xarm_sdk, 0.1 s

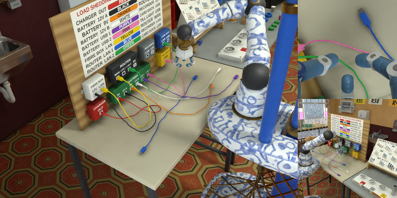R 482 -128 135, 25 -37 -90, -46 77 -44, 28, tips 0 -22 147, 19 10 146, -19 11 147. Base. Camera -273 1089 975, 52 -61 -60, -80 -60 -8
arm.set_servo_cartesian([481.6, -128.0, 134.6, -153.6, 1.2, -148.2])
arm.set_gripper_position(167)
arm.move_thumb(0.0, -22.3, 146.6)
arm.move_index(18.6, 10.4, 146.1)
arm.move_middle(-19.1, 11.5, 146.7)
base.move(0.0, 0.0, 0.0)

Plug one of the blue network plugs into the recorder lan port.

arm.set_servo_cartesian([472.3, -157.4, 111.8, -160.3, 0.5, -160.3])
arm.move_thumb(0.0, -22.7, 147.0)
arm.move_middle(-19.3, 11.9, 146.8)
base.move(0.1, 0.0, 0.0)
